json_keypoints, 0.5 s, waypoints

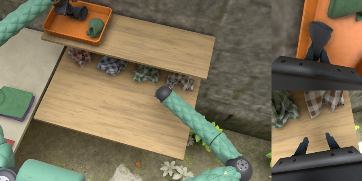R 806 -265 94, 42 0 -91, 0 -100 0, 59. L 1000 338 416, 42 -11 -90, -91 -6 -42, 18. Base. Camera -19 -317 1705, 45 12 -89, 28 -96 1
{"right": {"points": [755.5, -264.5, 203.1, 806.1, -224.8, 94.3, 806.3, -304.3, 94.4]}, "left": {"points": [949.6, 351.9, 524.4, 982.9, 337.2, 408.5, 1017.6, 339.4, 424.5]}, "base": [0.0, 0.0, 0.000]}

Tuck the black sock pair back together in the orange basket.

{"right": {"points": [755.4, -264.6, 203.1, 806.0, -224.8, 94.3, 806.1, -304.3, 94.4]}, "left": {"points": [951.0, 349.4, 507.0, 986.7, 337.8, 391.8, 1016.6, 339.6, 405.6]}}
